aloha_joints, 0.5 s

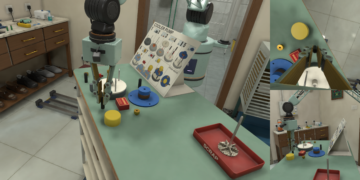R joints 16 52 80 0 48 -22, 913 -258 61, 0 0 -100, 10 -99 0, 14. Torso joints 158. Camera 1507 66 499, -82 -26 -50, -35 93 8
[0.284, 0.905, 1.399, -0.002, 0.835, -0.384, 0.08, 0.158]

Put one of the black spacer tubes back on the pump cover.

[0.299, 0.743, 1.551, -0.002, 0.847, -0.399, 0.00, 0.158]
